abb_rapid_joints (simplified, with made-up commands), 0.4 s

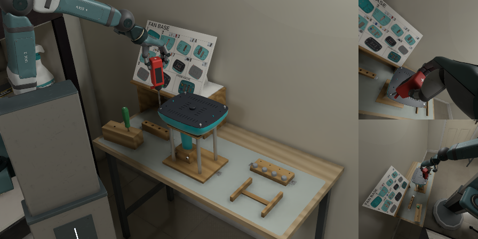R joints 84 0 120 23 0, 121 -471 483, 0 1 -100, 10 -99 -1, 37, tips 14 21 124, 21 74 125, 5 71 125. Torso joints 716. Base. Camera -1278 78 1194, 77 -34 -54, -45 -89 -7
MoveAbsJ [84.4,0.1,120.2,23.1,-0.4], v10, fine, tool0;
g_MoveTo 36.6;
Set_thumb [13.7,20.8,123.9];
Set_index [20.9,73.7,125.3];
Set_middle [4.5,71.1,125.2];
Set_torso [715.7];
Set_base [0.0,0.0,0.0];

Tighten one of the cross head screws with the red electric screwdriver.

MoveAbsJ [84.5,-0.4,119.6,24.1,-0.4], v20, fine, tool0;
g_MoveTo 21.6;
Set_thumb [16.9,49.5,115.1];
Set_index [20.1,55.3,120.1];
Set_middle [4.2,60.2,121.6];
